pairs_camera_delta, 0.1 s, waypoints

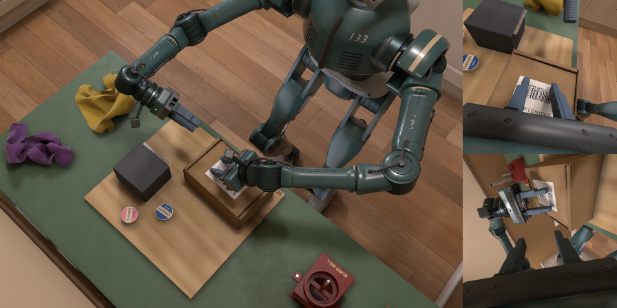R -102 -79 1283, 81 55 18, -31 16 94, 50. L -32 33 1314, -60 -11 79, 62 -69 37, 36. Base. Camera 1290, 2 -46 -89

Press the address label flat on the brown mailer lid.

R: position x=+0 y=+0 z=+0 rotation rx=+0.1 ry=+0.3 rz=+0.5 | L: position x=+0 y=+4 z=+8 rotation rx=+0.0 ry=-0.3 rz=+0.5 | base forward=+1 left=+0 turn_left=+0.0
